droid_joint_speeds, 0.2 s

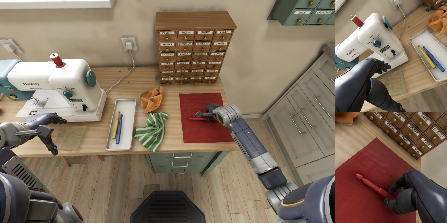R joints 63 29 -83 92 14 -61 25, 515 -209 246, 0 0 -100, 100 1 0, 2, tips 16 36 124, 16 59 125, 7 45 62, -10 43 56, -22 42 51. L joints 85 19 -38 131 34 -109 -14, 330 379 430, 0 0 -100, -98 -17 0, 96, tips 15 12 123, 21 -106 124, 4 -106 125, -13 -107 122, -28 -104 102. Torso joints 586. Base. Head 0 55. Camera 104 0 903, 57 0 -82, 0 -100 0

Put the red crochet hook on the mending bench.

[0.02, -0.03, -0.02, -0.05, -0.02, 0.06, -0.02, 1.00, 0.000, 0.000, 0.000, 0.000, 0.000, 0.000, 0.000, 0.000, 0.000, 0.000, 0.000, 0.000, 0.000, 0.000, 0.000, 0.00, 0.00, 0.00, 0.00, 0.00, 0.00, 0.00, 0.00, 0.000, 0.000, 0.000, 0.000, 0.000, 0.000, 0.000, 0.000, 0.000, 0.000, 0.000, 0.000, 0.000, 0.000, 0.000, 0.000, 0.000, 0.000, 0.00, 0.00, 0.00]
